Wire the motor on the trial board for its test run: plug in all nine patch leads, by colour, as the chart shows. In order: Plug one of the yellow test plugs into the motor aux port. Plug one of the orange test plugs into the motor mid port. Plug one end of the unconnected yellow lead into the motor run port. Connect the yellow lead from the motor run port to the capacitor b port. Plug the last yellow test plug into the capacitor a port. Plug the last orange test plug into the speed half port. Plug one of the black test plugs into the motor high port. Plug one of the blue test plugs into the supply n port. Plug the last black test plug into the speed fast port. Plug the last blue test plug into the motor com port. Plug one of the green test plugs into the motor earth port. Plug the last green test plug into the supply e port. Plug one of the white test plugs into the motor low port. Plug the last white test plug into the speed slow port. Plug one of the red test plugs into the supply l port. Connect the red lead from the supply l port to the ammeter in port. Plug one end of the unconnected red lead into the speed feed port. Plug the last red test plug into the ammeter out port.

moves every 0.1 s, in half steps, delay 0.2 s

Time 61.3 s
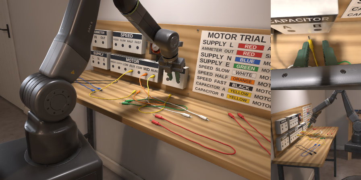C520 R553566477529586543583499444024e476456412

R484516501478482512500
R487512501483484508500
R490508501487488506500
R494504500493494504500
R499500499499498501500
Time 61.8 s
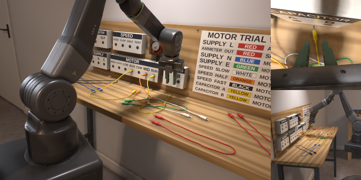C520 R549571477514594530591500458024e479459417

hold
hold
R500512503507500496500
R500526506517498492500
R501536507523498490500
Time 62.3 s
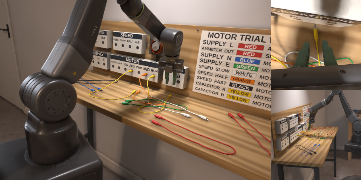C520 R549571477513595529591500460024e480460418

R505540509528498489500
R507546510525498489500
R507550510520500490500
R504544513512500495500
R502536511
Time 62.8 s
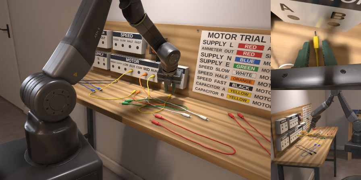C520 R550583480521585549592500461024e484462419

R501520507
hold
hold
R499498499501500499476
hold
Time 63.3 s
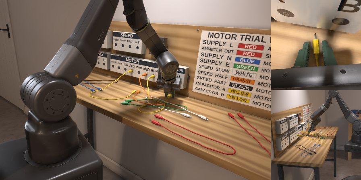C520 R551590482522583551592500461024e489466423

hold
hold
hold
hold
hold
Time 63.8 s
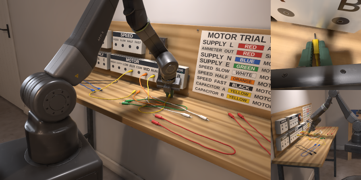C520 R551590482522583552592500461012e489466423

hold
hold
hold
hold
R496472493
R492446483500502500500
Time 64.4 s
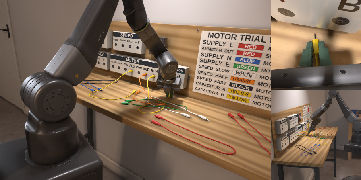C520 R551590482522583552592500461011e489466423

R482432462500510500500
R476432446501516501500
R484424450503522500500
R502424466501526499500
R527446503500522500500
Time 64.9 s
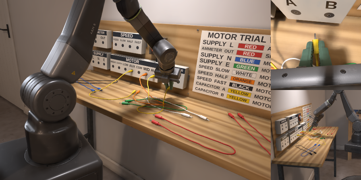C520 R547574474526582551588501453011e480457413

R545476532500518500500
R535512530
R513534512501504499500
R501526501
hold
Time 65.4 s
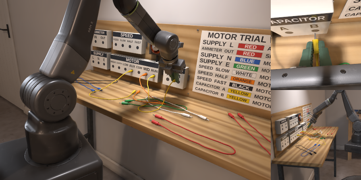C520 R554568476534582546580501440011e476456412

hold
hold
R501500501497500500500
R505502506496500501500
R507500510
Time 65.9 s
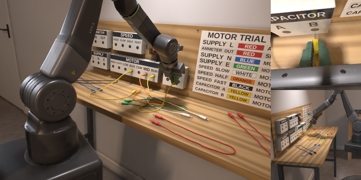C520 R555570476535582546579500439011e478457414

R508498512
R509498513
R513498518
R515498519
R515498519
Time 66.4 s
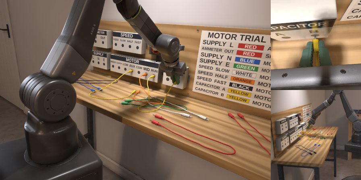C520 R557570479534583544579500439011e479458416

R508498512
R500500500
R496498496501500499500
hold
hold
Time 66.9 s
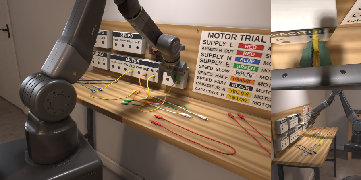C520 R558570481534583545579500439011e480459417

hold
hold
R496498496500500500516
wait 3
R497498497
hold
hold
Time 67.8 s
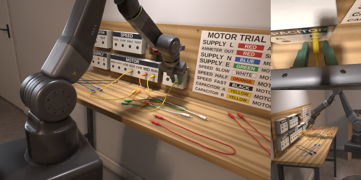C520 R557570480534583544579500439027e480459417

hold
R485476486500500500495
R469456477499498501500
R437460487496494504500
R410482505490488507500
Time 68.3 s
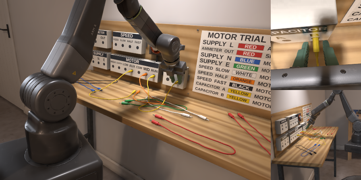C520 R557569479534583544579500439027e478458415

R397496517488486508500
R394502520487486509500
R393502521487484509500
R393504521488484508500
R394510520485484508500
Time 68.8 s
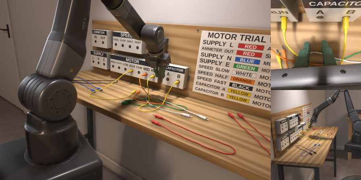C520 R533564481525589539585500448022e466452410

R400518517485484508500
R418528514488486508500
R444530510491488505500
R471520504
hold
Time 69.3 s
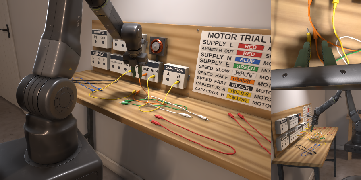C520 R506568486514594531592499461022e457451412

R500500497
hold
hold
hold
R499512499509500498500
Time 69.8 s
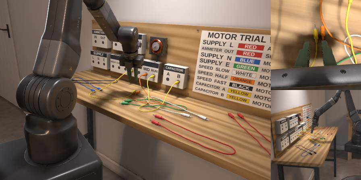C520 R502571487512595529593500463022e457452414

R497528500517500495500
R497538500525498491500
R497542500528498489500
R496546501526500490500
R497548503522500491500
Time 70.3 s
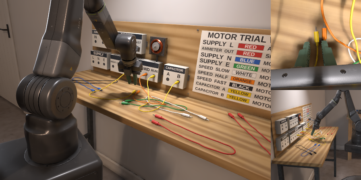C520 R502577487516589542593500464022e457452416

R500544503514500495500
R503536503
R508520500
R511506498499500499500
R504500502
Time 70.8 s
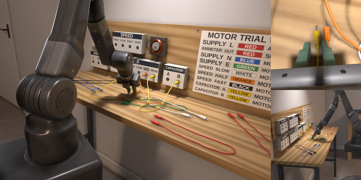C520 R502589488520582553593501464022e461458426

R495500510500500500500
R499500517
R506498519
R506498513
hold
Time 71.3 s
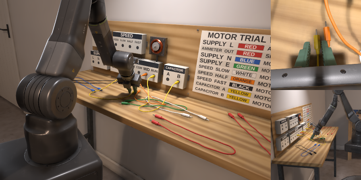C520 R503589491520582553593500464022e462459428

hold
R500500500500500500478
hold
hold
hold
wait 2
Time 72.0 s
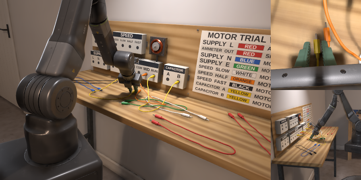C520 R504589492520582553593500464016e462459429

hold
hold
hold
R499472499
R499442499
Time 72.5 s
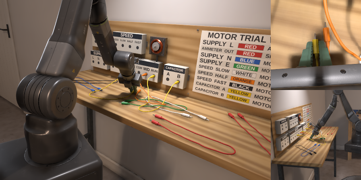C520 R504589492520582553593500464012e462460429

R500422497
R504418496500502500500
R526418493500508500500
R552426489500514500500
R577448484500518500500
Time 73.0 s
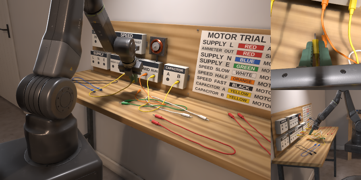C520 R505572492521582553593500463012e457453417

R596472481500520500500
R603486480500522500500
R603490480499520499500
R593502481500518497500
R577516484501516499500
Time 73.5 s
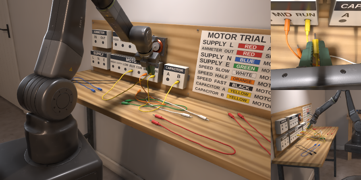C520 R528562488530582548585501447012e462451410

R546534491500510500500
R516544497
R501530499
hold
hold
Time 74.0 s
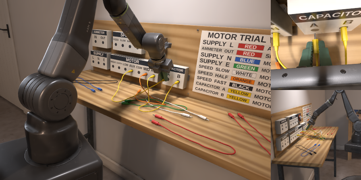C520 R542570486534583545579500439012e471456416

hold
R501498504
R504498507499502499500
R508498509
R509498510
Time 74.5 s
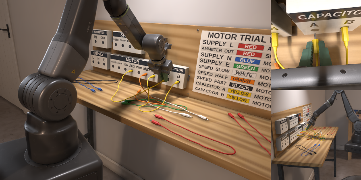C520 R543570486534582545579500439012e472456417

R511498512
R512498516
R515498519
R515498519
R507498510
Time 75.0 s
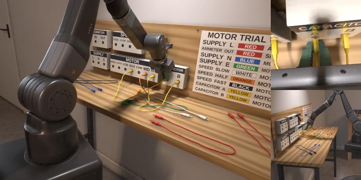C520 R545570489535583543579499438012e473458420

R497498497
R496498496
hold
hold
R497498497501500501515
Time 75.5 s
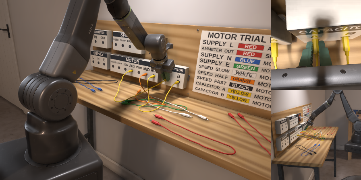C520 R546570490535583544579499438012e474458420

hold
hold
hold
hold
hold
R499498499
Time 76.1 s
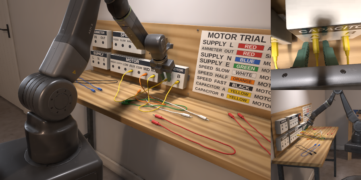C520 R546570490535583545579500438027e474458420

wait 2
R485476486499498499497
R467456476497496500500
R440464484490490507500
R418488498482482513500
R410500508476478516500
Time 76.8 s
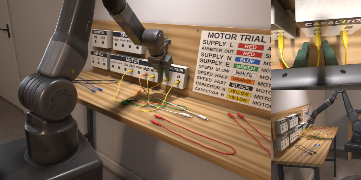C520 R541564487533583544580499440024e470455416

R409504509474476516500
R413512511475476514500
R420520510477476513500
R437530505478480512500
R459532502483484508500
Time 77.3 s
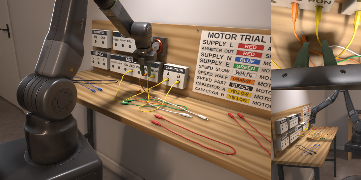C520 R517565489514595529591499458024e462453415

R480520502
R493506498497498503500
hold
R500498497500500500500
hold
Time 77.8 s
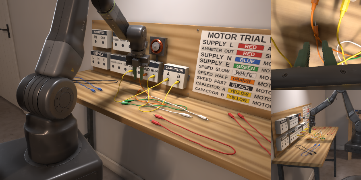C520 R509571490507598520594500467024e462455421

R499500499501500499500
R496504493509500498500
R491508487514500495500
R485512481520500493500
R484520482525500491500
R491534492525500491500
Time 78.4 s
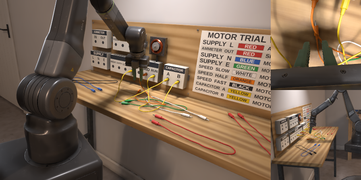C520 R508572489509596525594500467024e461454419

R498546507520500493500
R504550513514500495500
R505542514511500498500
R510522518507500499500
R516506524
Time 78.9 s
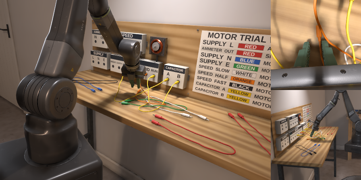C520 R507582488515589543594499467024e462455421

R517500525
R517500522
R512506513
R504514504
R499516499
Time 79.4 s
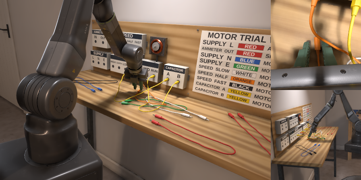C520 R510586495516588546594500467024e465459427

R499514496
R500508497
hold
hold
R499498499500500500477
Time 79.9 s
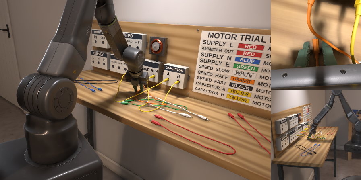C520 R511590495516588546594500467024e467461430

hold
hold
hold
hold
hold
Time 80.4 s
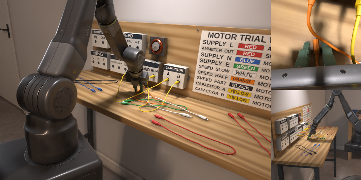C520 R511590496516588546594500467013e467461430

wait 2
R480478496
R461452495
R456428493501502499500
R466416495500506500500
R474406504500510500500
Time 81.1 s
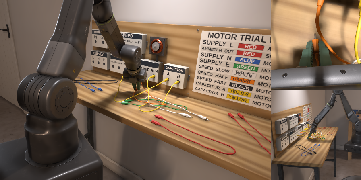C520 R507585495516588546594500467012e463458426

R476400516500514500500
R466406531500516500500
R456416544500516500500
R460422554500514500500
R470420559501514501500
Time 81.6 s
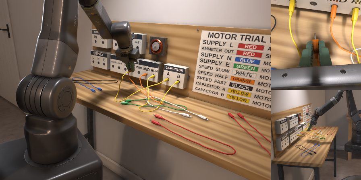C520 R498560499521587544590500457012e452450410

R480418561501514501500
R488418564500514500500
R493424568500516500500
R496440565501514499500
R500486543501508499500
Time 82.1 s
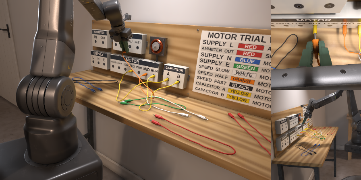C520 R491537515527588540583500445012e447450412

R502530517
R503530503
hold
R499498496501502501500
hold
